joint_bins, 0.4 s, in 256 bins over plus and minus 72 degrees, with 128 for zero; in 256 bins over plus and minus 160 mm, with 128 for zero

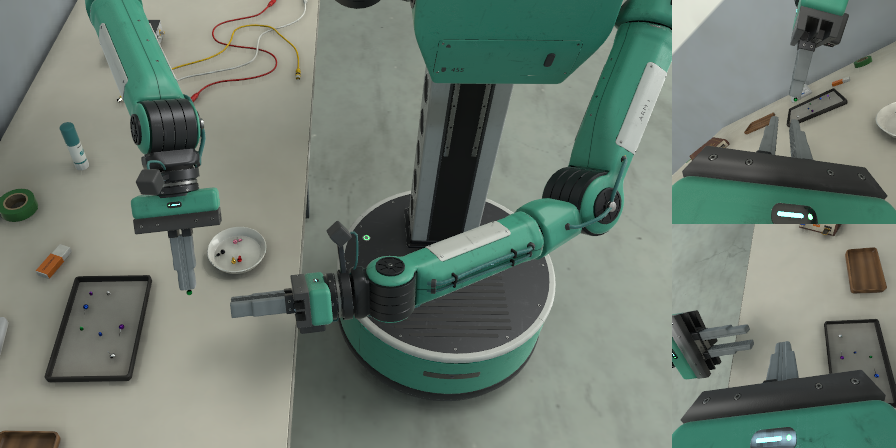R joints 62 92 -72 118 -110 43 25, 548 -484 118, 64 11 -76, 17 -98 0, 0. L joints 46 -17 -61 58 108 -21 65, 574 -411 95, 16 -99 0, -76 -12 -64, 18. Torso joints 574. Camera 1078 -269 830, -67 -1 -75, -2 100 0

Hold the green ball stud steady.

129 124 130 129 126 133 132 0 128 128 128 128 128 128 128 41 128
